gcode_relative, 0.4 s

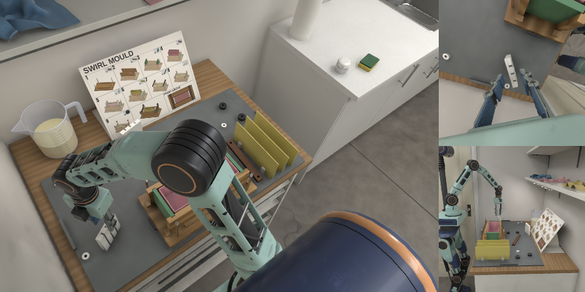R 445 225 141, 0 -1 -100, -83 -56 1, 41. Base. Camera -1 222 1052, 42 -39 -82, -60 -80 8

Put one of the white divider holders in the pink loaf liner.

G91 G1 X0.1 Y0.8 Z-4.0 A0.2 B-0.2 C0.0 S41.5
